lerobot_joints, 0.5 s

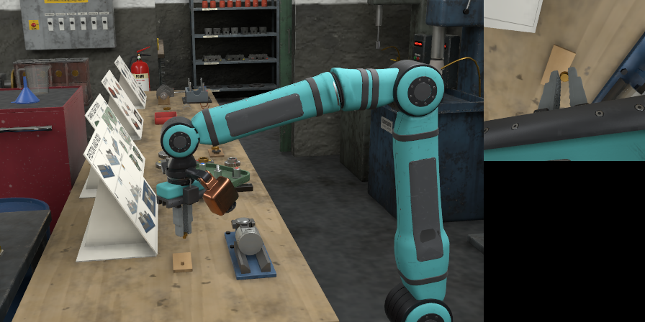R joints -58 1 104 0 75 -125, 381 505 76, 1 0 -100, 6 -100 0, 13. Base. Camera -698 1214 603, 74 -61 -27, -64 -77 -2
{"j1.pos": -57.8, "j2.pos": 0.6, "j3.pos": 103.7, "j4.pos": -0.3, "j5.pos": 75.3, "j6.pos": -125.5, "grip.pos": 12, "forward.pos": 0.0, "left.pos": 0.0, "turn_left.pos": 0.0}

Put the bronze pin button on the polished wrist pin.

{"j1.pos": -58.5, "j2.pos": -11.6, "j3.pos": 111.9, "j4.pos": -0.2, "j5.pos": 79.9, "j6.pos": -95.9, "grip.pos": 0, "forward.pos": 0.1, "left.pos": 0.0, "turn_left.pos": 0.0}
